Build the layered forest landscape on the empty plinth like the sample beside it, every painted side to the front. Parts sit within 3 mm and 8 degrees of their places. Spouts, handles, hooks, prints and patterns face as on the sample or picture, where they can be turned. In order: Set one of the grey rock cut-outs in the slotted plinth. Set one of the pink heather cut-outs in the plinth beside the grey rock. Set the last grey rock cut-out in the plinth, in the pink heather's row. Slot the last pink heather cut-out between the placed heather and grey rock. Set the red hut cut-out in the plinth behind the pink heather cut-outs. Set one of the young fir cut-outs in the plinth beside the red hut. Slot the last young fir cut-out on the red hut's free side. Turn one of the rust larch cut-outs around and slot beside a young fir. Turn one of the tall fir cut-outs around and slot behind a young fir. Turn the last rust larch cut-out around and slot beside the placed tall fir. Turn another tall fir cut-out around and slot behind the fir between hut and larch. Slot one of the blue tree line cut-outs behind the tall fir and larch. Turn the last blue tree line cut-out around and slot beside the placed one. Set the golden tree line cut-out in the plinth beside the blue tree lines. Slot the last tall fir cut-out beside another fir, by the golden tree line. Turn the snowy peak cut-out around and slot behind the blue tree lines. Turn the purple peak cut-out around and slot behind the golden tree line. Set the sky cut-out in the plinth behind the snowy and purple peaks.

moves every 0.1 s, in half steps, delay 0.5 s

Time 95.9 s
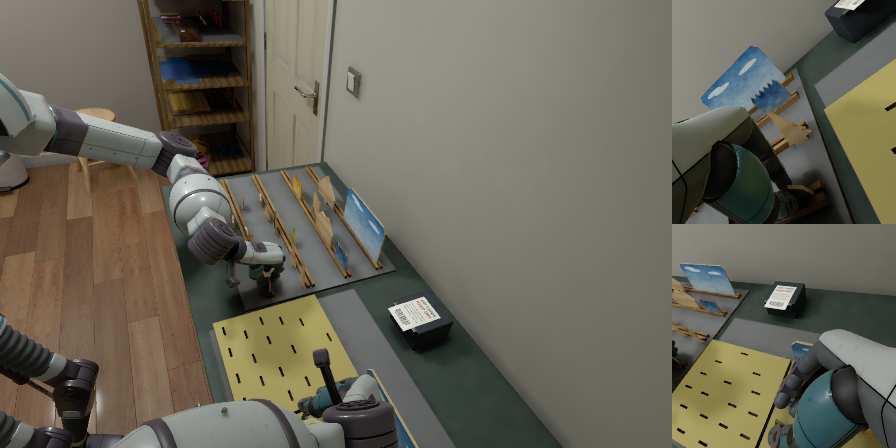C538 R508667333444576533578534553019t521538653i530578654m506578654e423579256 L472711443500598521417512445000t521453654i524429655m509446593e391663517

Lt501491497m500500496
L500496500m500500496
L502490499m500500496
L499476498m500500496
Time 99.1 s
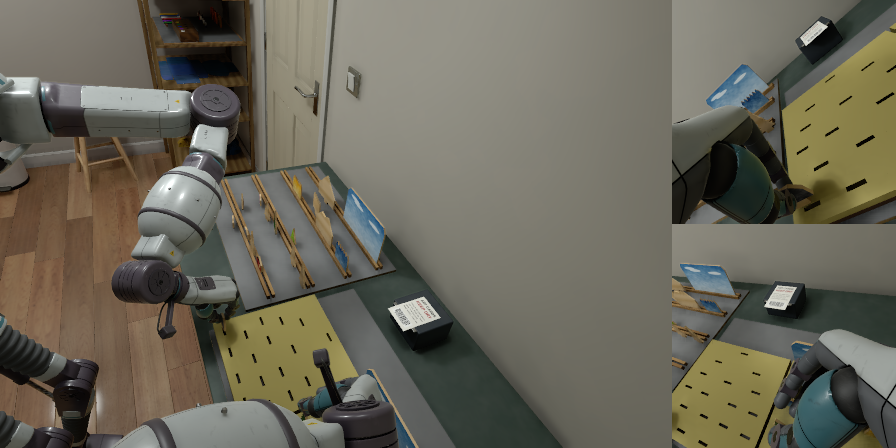C538 R508667333444576533578534553019t521538653i530578654m506578654e423579255 L450702402500598521418512444000t521451653i524430655m509445579e435612482

hold
hold
hold
L500502500e501490497
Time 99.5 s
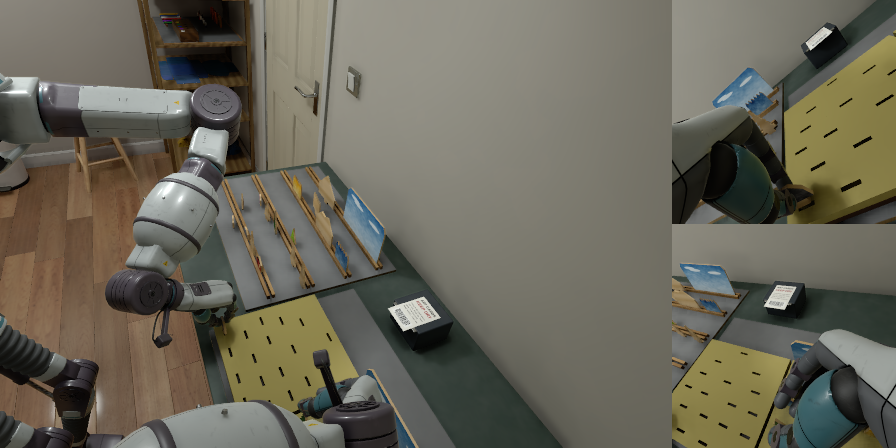C538 R508667333444576533577535553019t521538653i530578654m506578654e423579256 L450704401505597523420518443000t521451653i524430655m509445579e438610476

L498506501499502503500e503480495
L498510501e505478488
L498516501e505484484
L500518500e504496486
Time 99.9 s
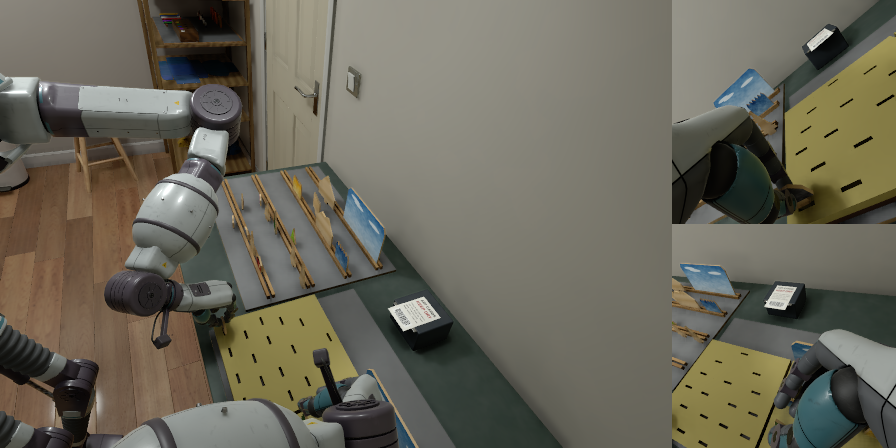C538 R508667333444576533578534553019t521538653i530578654m506578654e423579255 L450704401506597524420519443000t521451653i524430655m509445579e438610475

L502516499
L500512500
hold
hold
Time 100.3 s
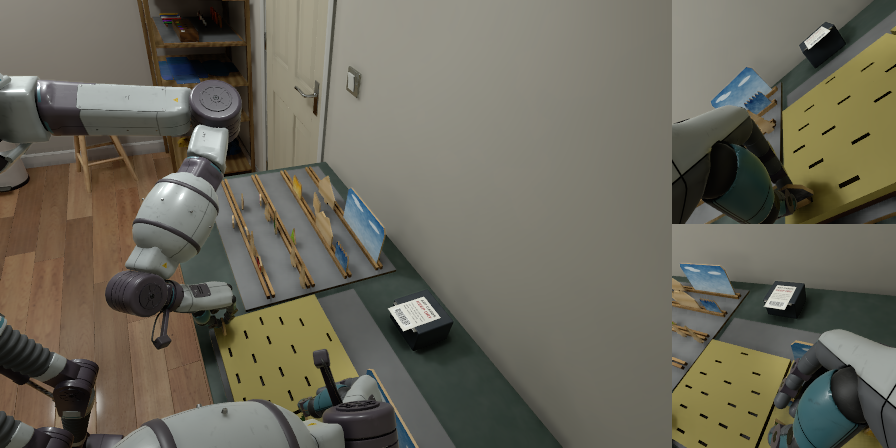C538 R508667333444576533577535553019t521538653i530578654m506578654e423579256 L449706402505597523419518444000t521451653i524430655m509445579e439607474

hold
Lt502494498i501507498m500499500
Lt500498499i500502499m500499500
Lt500501500i500499500m500501500
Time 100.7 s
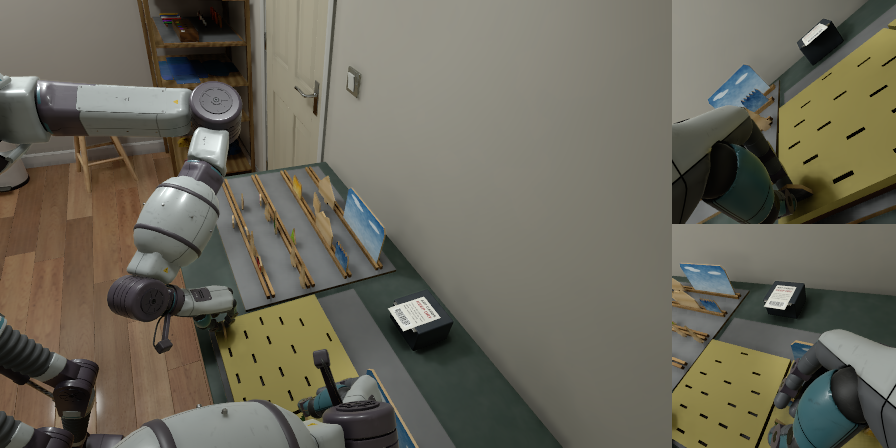C538 R508667333444576533578534553019t521538653i530578654m506578654e423579255 L450709402505597523419518444000t521451653i524430655m509445579e439607472

Lm500501500
Lt500501500i500499500
Li500499500
Lt500503500i499497500
Lt500508500i499493500m500500502
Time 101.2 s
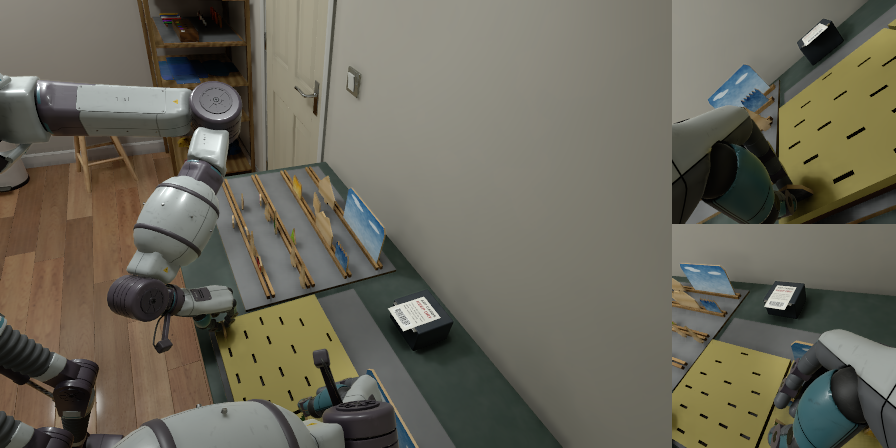C538 R508667333444576533578534553019t521538653i530578654m506578654e423579255 L449709402505597523419518444000t521452653i524430654m509444579e439607473

Lm500500505
Lt500506500m500503507
Lm500501508
Lm500499505
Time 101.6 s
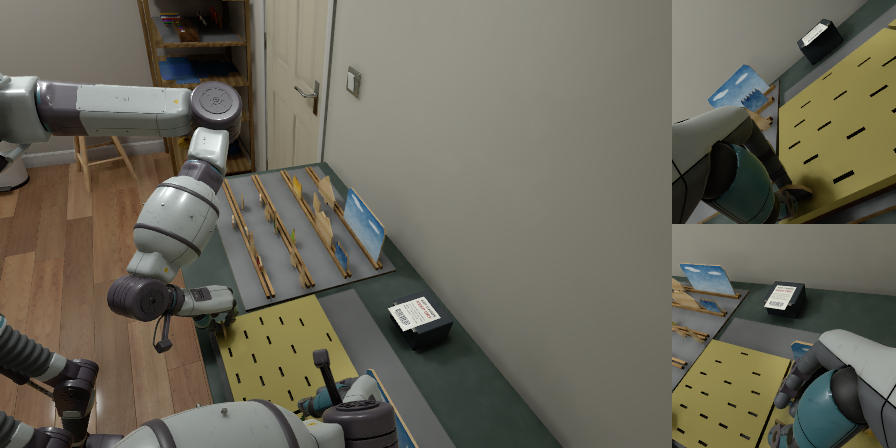C538 R508667333444576533578534553019t521538653i530578654m506578654e423579255 L449709402505597523419518444000t521453653i524428655m509445579e439607473

Lt501501500m500498505
L500496500m500500503
L500486500m500500503
L501464502
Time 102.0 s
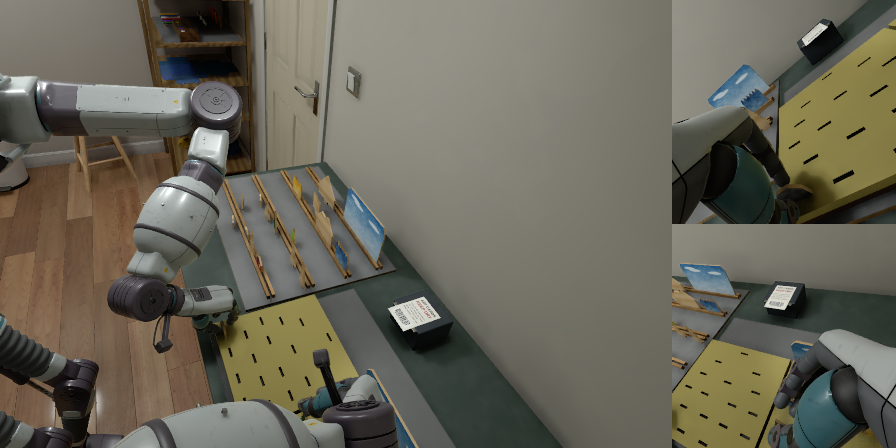C538 R508667333444576533578534553019t521538653i530578654m506578654e423579255 L449709402505597523419518444006t521461653i523422655m509447585e439607473

L502442506e495460518
L507428523m500500501e488444535
L513430548500502500500e478436557
L520446584500504500500e462440592
